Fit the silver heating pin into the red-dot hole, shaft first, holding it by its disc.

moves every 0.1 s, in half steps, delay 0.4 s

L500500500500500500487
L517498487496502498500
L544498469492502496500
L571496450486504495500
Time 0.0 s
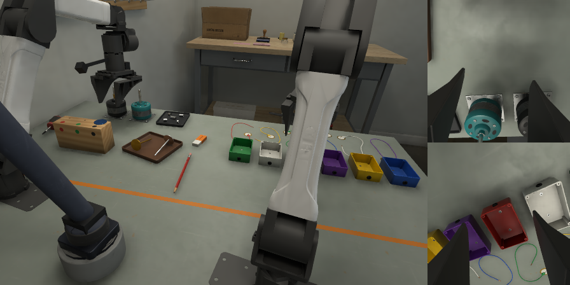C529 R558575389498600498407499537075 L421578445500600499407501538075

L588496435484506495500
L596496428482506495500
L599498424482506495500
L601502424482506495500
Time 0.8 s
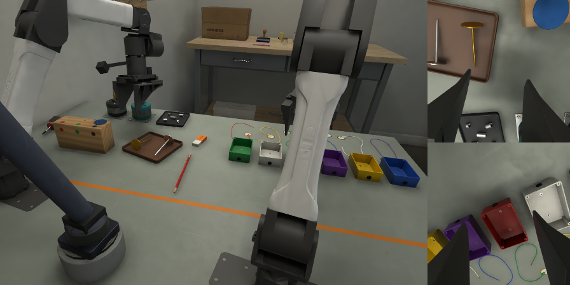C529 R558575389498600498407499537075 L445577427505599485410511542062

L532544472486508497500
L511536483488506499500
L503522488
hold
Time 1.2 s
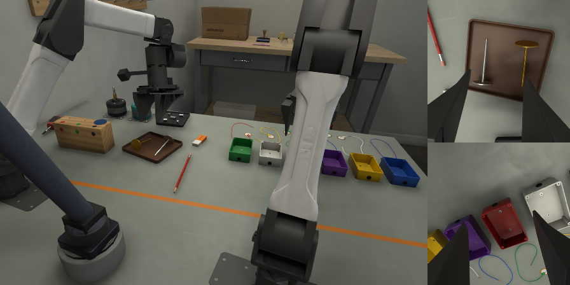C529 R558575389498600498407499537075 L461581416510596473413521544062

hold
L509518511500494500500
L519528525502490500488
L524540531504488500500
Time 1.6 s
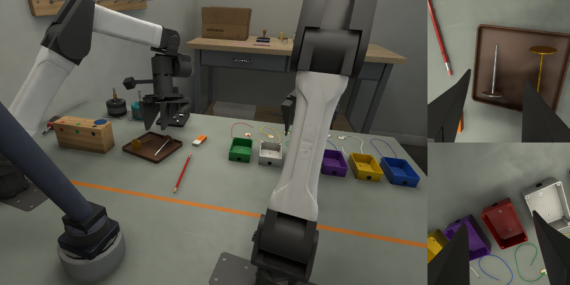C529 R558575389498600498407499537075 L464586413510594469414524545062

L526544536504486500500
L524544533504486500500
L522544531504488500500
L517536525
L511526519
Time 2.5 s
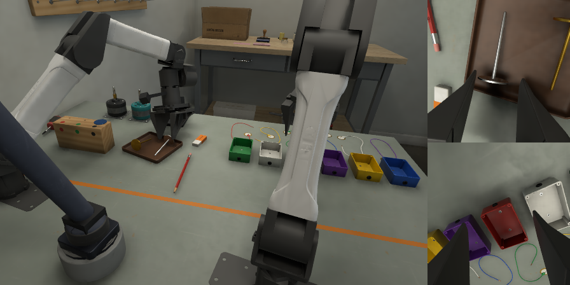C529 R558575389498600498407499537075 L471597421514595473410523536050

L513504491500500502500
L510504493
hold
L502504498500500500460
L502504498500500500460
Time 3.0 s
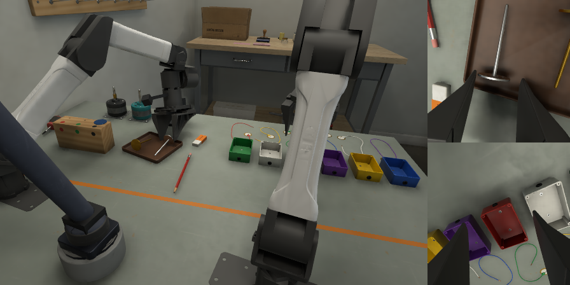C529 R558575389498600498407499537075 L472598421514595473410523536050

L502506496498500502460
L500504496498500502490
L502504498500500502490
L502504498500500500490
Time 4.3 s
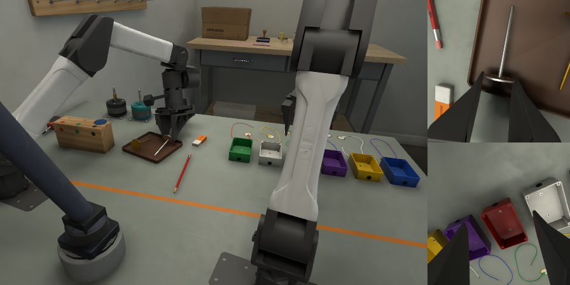C529 R558575389498600498407499537075 L473598420514595473410523536034

R425470512520462507500 L474426500533504488500
R419472511519462509500 L464434502531502488500
R415474513519462509500 L458442506529502488500
R409478513519462509500 L452444505531502488500
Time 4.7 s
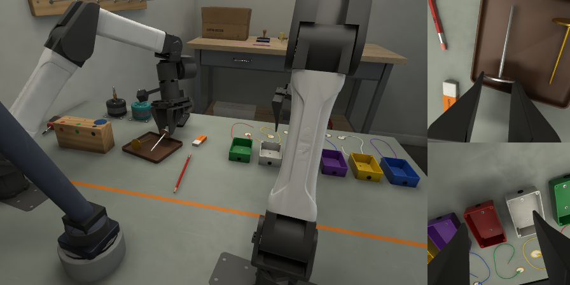C529 R549572391494600505402493520075 L471590420517597484411522539034

R405478512520462507500 L446446507531502488500
R401478510520462507500 L442448507531500488500
R397478512521460509500 L438452506531502488500
R391478516521460509500 L436456506533502488500
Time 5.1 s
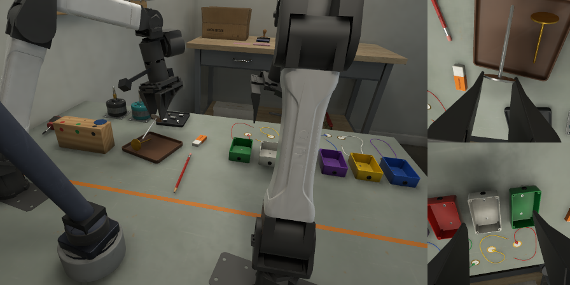C529 R536568393487598513401488497075 L466578420524597501413521544034

R387480519521462509500 L434462506531502488500
R383480519521462509500 L432466504529502488500
R379478521521462509500 L430472502529504486500
R374480523521462509500 L428474502529504486500
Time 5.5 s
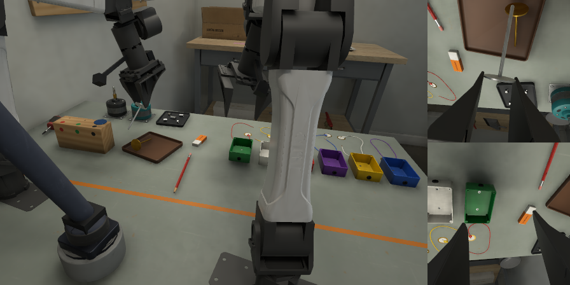C529 R518564396478595521405485471075 L456568421531593519415518549034

R372486523519464509500 L426478504529502488500
R371492520516464507500 L426482506531502488500
R373496521516464507500 L426486506531504488500
R371496518516466507500 L422488505529504488500
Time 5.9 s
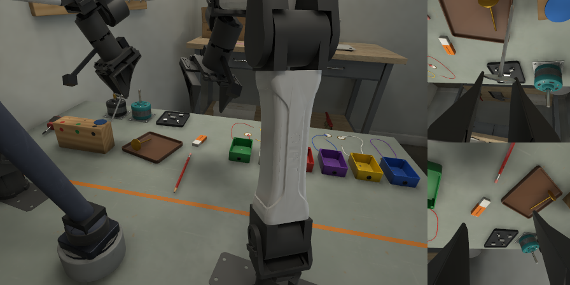C529 R494561399466590526419486444075 L441560421540584538417514555034

R373498517516466507500 L422490505529502488500
R371500514514466507500 L420496505531502488500
R377504511512468507500 L424500504529504488500
R387504509510472505500 L428502502525502487500
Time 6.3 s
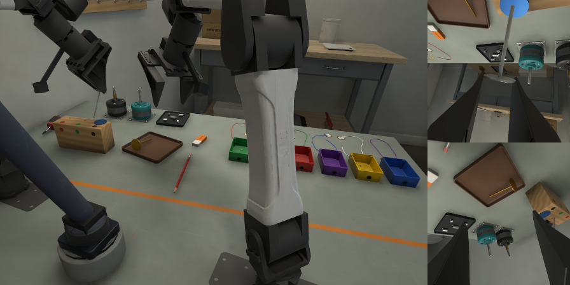C529 R470559403455585528434490425075 L425556422546571553419509558034

R399506506510476505500 L438502502523500489500
R424508504506482502500 L454506501517500491500
R448510501502486500500 L470506500510500493500
R468508500 L486504501
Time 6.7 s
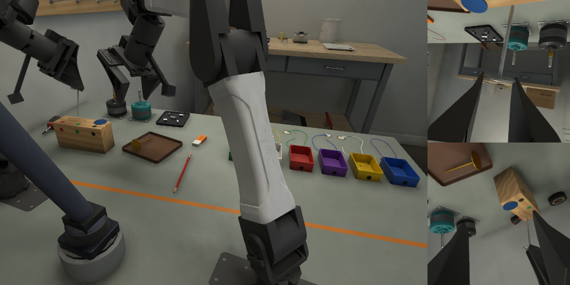C529 R446558406446580525452496412075 L409554422552557564421504561034

R486508497
R494508496498498500500
hold
hold
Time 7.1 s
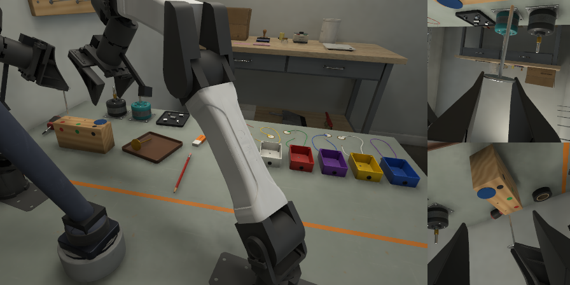C529 R432558407442578524462500408075 L400555423555547569422501562034

L496510508498498494500
L489516513498498492500
L491516512
L496510508
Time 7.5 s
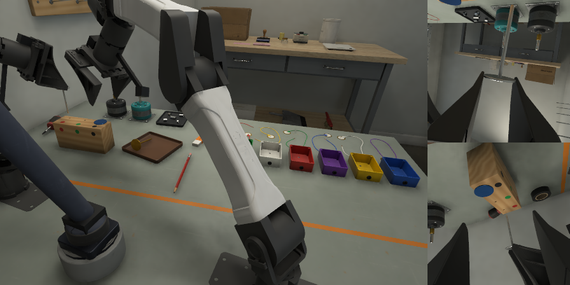C529 R430558408441578523464500407075 L398555423555546570422500562034

L500508504
hold
hold
hold
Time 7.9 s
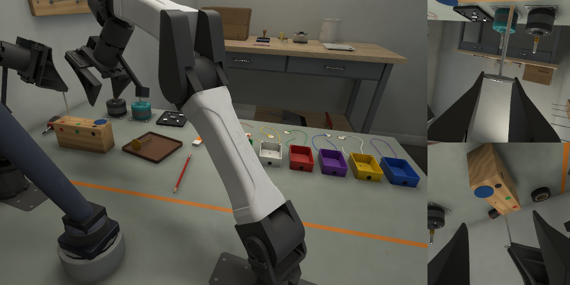C529 R430559408441578523464500407075 L397557424556545570421503561034

L500506498
L500508494
L500510496502500498500
L502508500
L502510502
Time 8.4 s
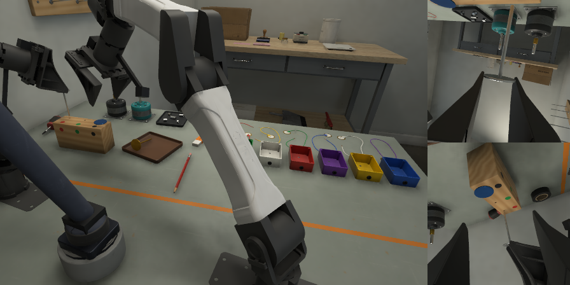C529 R430559408441578523464500407075 L397558424556545570421503561034

L502512502
hold
hold
hold
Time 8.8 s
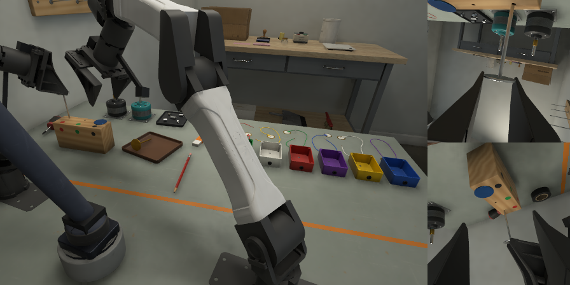C529 R430559408441578523464500407075 L397560424556544570421503561034

hold
L500516500502500500509
L500530498
L502544498
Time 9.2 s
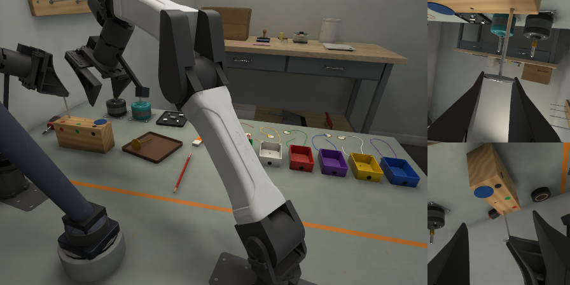C529 R430559408441578523464500407075 L397561424556544570421503561034

L502550498500500498500
L500554498
L502554496
L502550496496500498500
L502542496
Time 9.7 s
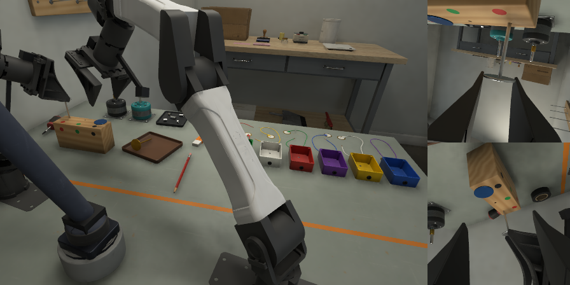C529 R430559408441578523464500407075 L397565424556544571421502561034

L502530496
L502520496
hold
L502510496496500498500
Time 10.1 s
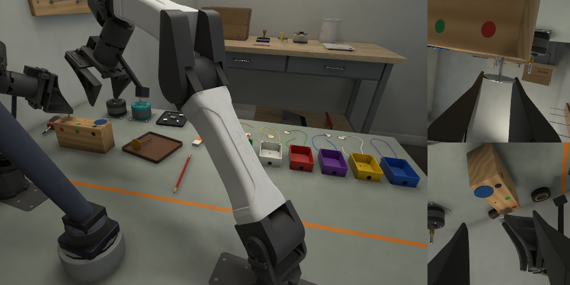C529 R430559408441578523464500407075 L397573424556543571421501561034

hold
hold
L502508496496500498516
hold
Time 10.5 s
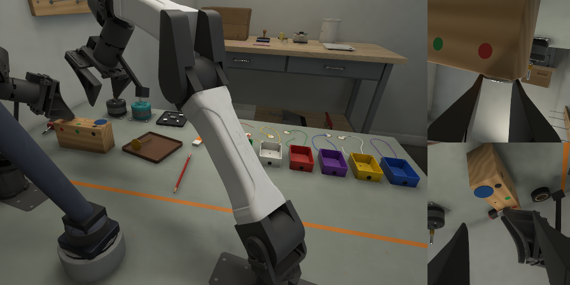C529 R430559408441578523464500407075 L396577424556543571421502561034

hold
L502506496
L502504496
L500488498498500498500
L500466498500500498515
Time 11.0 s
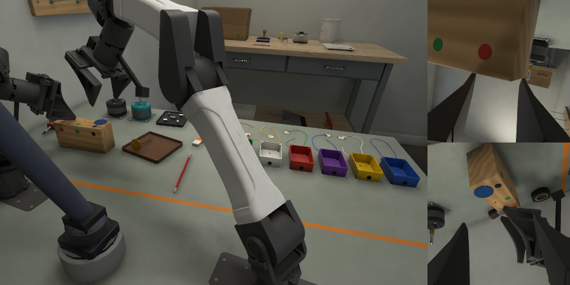C529 R430559408441578523464500407075 L396578424556543571421502561050

L494438496
L489418489502500500510
L483418479
L484432473
L491458479
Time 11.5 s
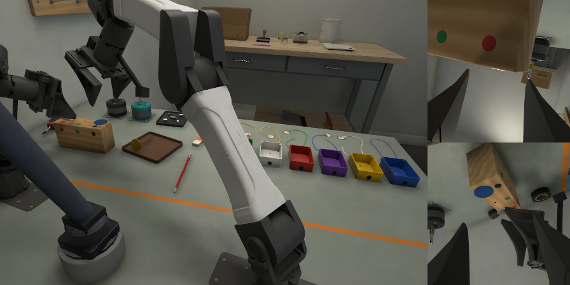C529 R430559408441578523464500407075 L397576424556544570421503561065

L498476494502500496500
hold
hold
hold
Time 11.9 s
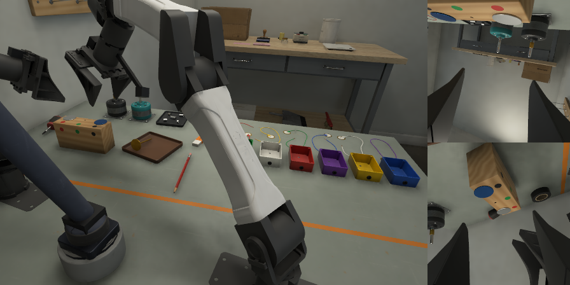C529 R430559408441578523464500407075 L393562419556545570421503561075

hold
hold
hold
hold
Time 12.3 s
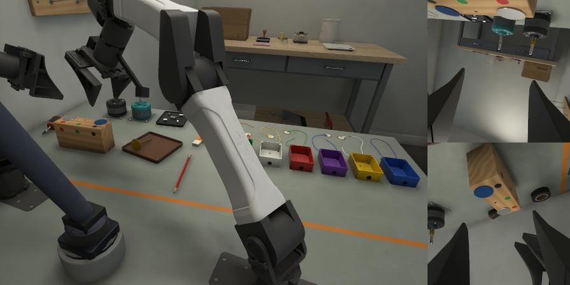C529 R430559408441578523464500407075 L393561419556544570421503561075

hold
hold
hold
hold
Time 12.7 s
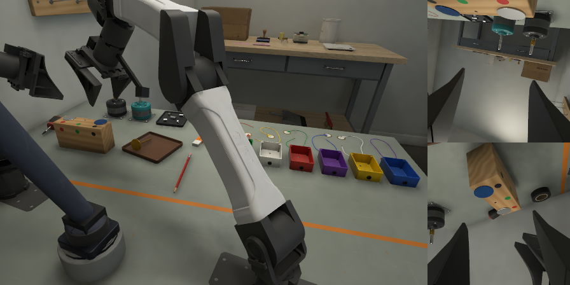C529 R430559408441578523464500407075 L393561419556544570421504561075

hold
hold
hold
hold
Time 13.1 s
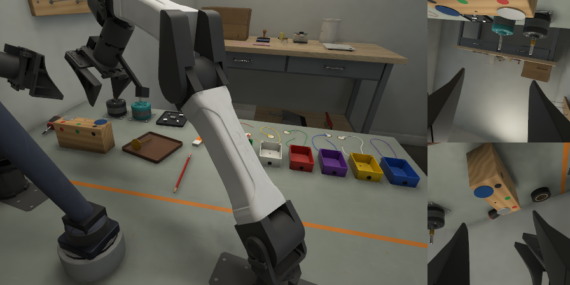C529 R430559408441578523464500407075 L393561419556544570421504561075

done
